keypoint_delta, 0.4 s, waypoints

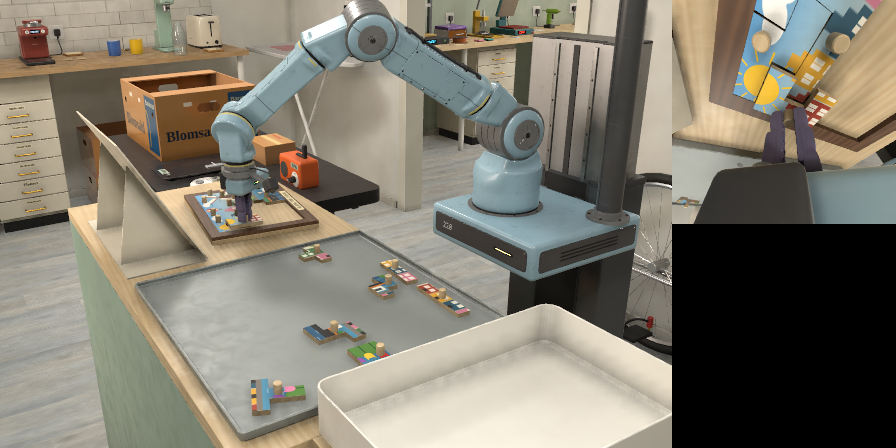R -209 511 1394, 1 100 0, 47 0 88, 10. Base. Camera 1417, -1 36 93, 100 2 0

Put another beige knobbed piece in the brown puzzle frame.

R500506500505500510495500492 B500500500
